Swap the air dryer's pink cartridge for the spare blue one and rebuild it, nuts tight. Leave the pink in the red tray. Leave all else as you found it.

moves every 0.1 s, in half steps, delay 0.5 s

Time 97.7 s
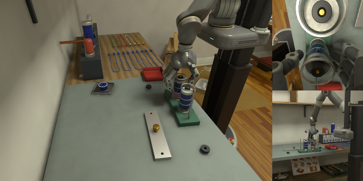C534 R554610425500600501401500489070t500452676i530546678m500546678r470546678e612465447

Rt500506500i500494500m500494500r500494500
Rt500512500i500488500m500488500r500488500
Rt500512500i500488500m500488500r500488500
Rt500512500i500488500m500488500r500488500
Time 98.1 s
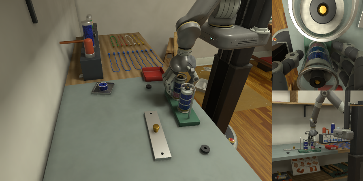C534 R554613425500600500401500489070t500452676i530546678m500546678r470546678e611466446

Rt500500499i500487500m500501500r500487500
Rt500504499i500500499m500497499r500500499
Rt500508498i500502499m500494498r500502499
Rt500512497i500501499m500491498r500501499
R501494502t500512497
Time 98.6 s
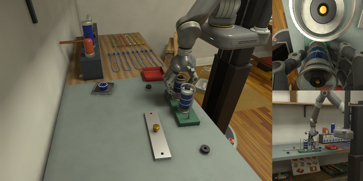C534 R554613425500600500401500489055t500460676i530536678m500538679r470536678e611466446

R502476501i500497499m500489498r500497499
R504456501m500488498
R504440501t500510498m500487498
R502434499
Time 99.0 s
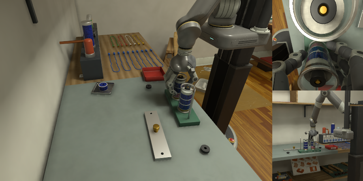C534 R554613425500600500401500489055t500461676i530530678m500539679r470530678e611466446

R500434500
R498434501
R500434500e524474535
R500434500e522476536
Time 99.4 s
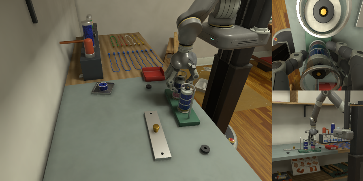C534 R554608425500600500401500489053t500463675i530528677m500540679r470529677e613463449

R500434500e516476537
R494438500e511480534
R481452499
R462474496
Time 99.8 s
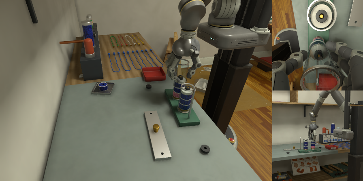C534 R554594425500600500401500489053t500463675i530528677m500540679r470529677e618456458

R440508493
R421538492
R410560489
R406576490
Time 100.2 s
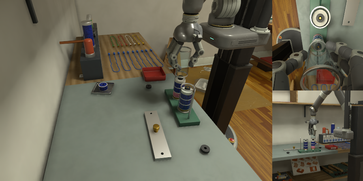C534 R554579425500600500401500489053t500463675i530528677m500540679r470529677e622450466

R413588492
R424596494e429572444
R440600493e438572453
R457598495e448564466
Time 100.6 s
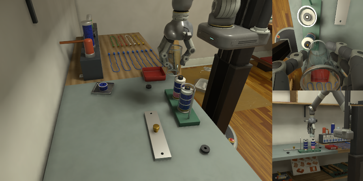C534 R542580424500600500401500489053t500463675i530528677m500540679r470529677e615455459

R477580498e463550477
R490560501
R498538501
R502522499
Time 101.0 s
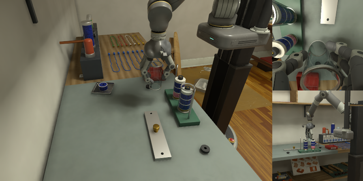C534 R523598422501600501401501489053t500463675i530528677m500540679r470529677e598470446

R502510499
hold
hold
Rt500509499m500488498
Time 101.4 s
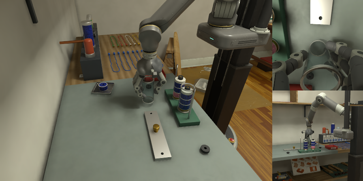C534 R516616422501600501401501489053t500463675i530528677m500540679r470529677e588482440

Rt500504499m500494499r500499500
Rt500499500m500501500r500501500
Rt500498500i500502500m500502500r500502500
Rt500497500i500504500m500503500r500503500
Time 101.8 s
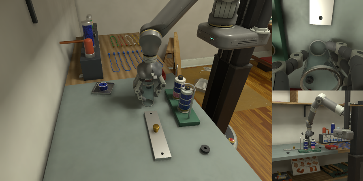C534 R517619422500600500401500489053t500463675i530528677m500540679r470529677e588484439

R500498500t500496500i500505500m500504500r500504500
Rt500491500i500514501m500508500r500513501
Rt500493500i500513501m500504500r500512501
Ri500510501m500500499r500509501
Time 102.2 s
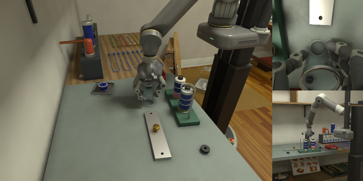C534 R517619422500600500401500489056t500462676i530528677m500541679r470529677e588484439

Rm500497499r500504500
Rr500502500
Ri500501500m500499500
Rr500501500
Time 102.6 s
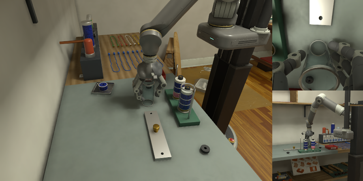C534 R517619422500600500401500489068t500456676i530538677m500547679r470538678e588484439

R500480500
R500456500
R501432502
R501420502
R501414502500502500500
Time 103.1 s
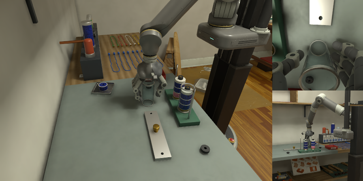C534 R517619422500600500401500489068t500453676i530544678m500545678r470544678e588484439

R506416500500506500500e532462520
R528430503502512499500
R557448505502518499500
R589470509500526500500
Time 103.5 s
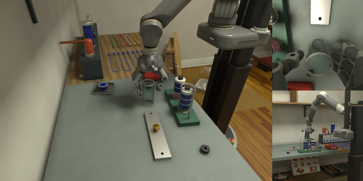C534 R517608422500600500401500489068t500453676i530544678m500545678r470545678e590479442

R615488513499532498500
R620506513501532498500e581470517
R609522512502528499500e573484509
R579542508502524499500
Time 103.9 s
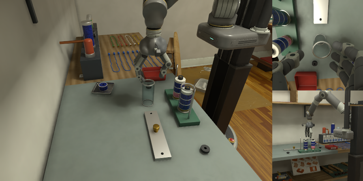C534 R521591422499600500400499496068t500453676i530544678m500545678r470545678e598469447

R543560505501518498500
R515574502501510498500
R504578501
R502570499
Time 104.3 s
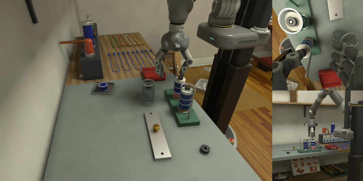C534 R545590425500600499402500519068t500453676i530544678m500545678r470545678e615460452

R500560500498500501500
R498546501
R500530500
R502516499
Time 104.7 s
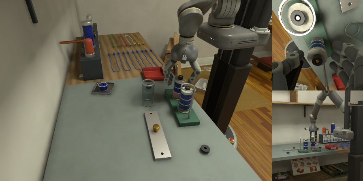C534 R554604425500600501405500530068t500453676i530544678m500545678r470545678e620463448

hold
hold
Rt500502500i500498500m500498500r500498500
R501500502t500510500i500490500m500490500r500490500
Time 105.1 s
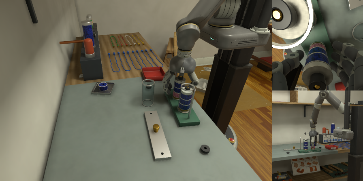C534 R554616425500600500405500530068t500453676i530544678m500545678r470545678e614470441

Rt500512500i500488500m500488500r500488500
Rt500512500i500488500m500488500r500488500
Rt500512500i500489500m500488500r500488500
Rt500502500i500500499m500499500r500500499
Rt500504498i500501499m500498499r500501499
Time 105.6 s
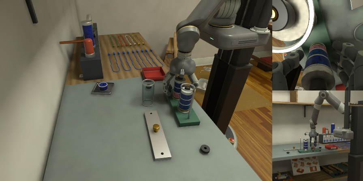C534 R554617425500600500405500530068t500454676i530544678m500545678r470545678e613471441

Rt500508497i500500499m500495498r500500499
Rt500509497
R500484500t500510497i500495499m500491498r500495499e513496503
R504464499t500509498i500496500
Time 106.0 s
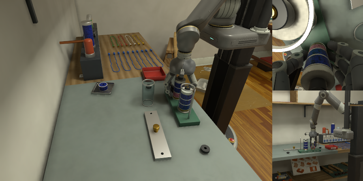C534 R554617425500600500405500530044t500465676i530530678m500533679r470530678e613471441

R504446499t500509498m500490498
R500436500i500498500m500489498r500498500
R500432500t500508498i500498500m500488498r500498500
R500434500
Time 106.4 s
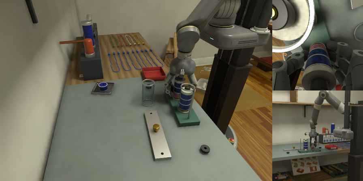C534 R554618425500600500405500530044t500467675i530530677m500534678r470530677e613471441

R500432500t500509498m500487497
R500432500i500499500r500499500
R499430504502502499500
R496426509502506499500e521474538
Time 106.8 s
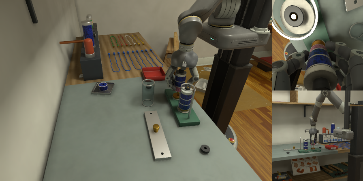C534 R554607425500600500405500530043t500469675i530526677m500535678r470526676e619465446

R491434527500508500500e515474540
R482452550500510500500e501474541
R473480576500512500500
R464506597501514498500
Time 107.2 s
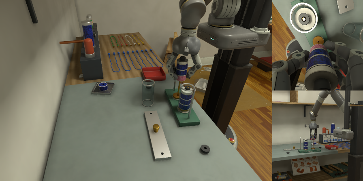C534 R554592425500600499405500530043t500469675i530525677m500535679r470525676e623458454

R461526608502516499500
R461542608500516500500
R463552607500516500500
R462556605502516501500e441518481
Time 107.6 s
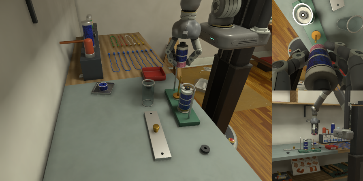C534 R552578431499600499407500535043t500469675i530524677m500535679r470524676e626451464

R463560601502514501500i500499500m500486497r500499500e432524479
R466560596500514500500e423530481
R468564589500516500500e418536481
R471566578501514502500e415538485
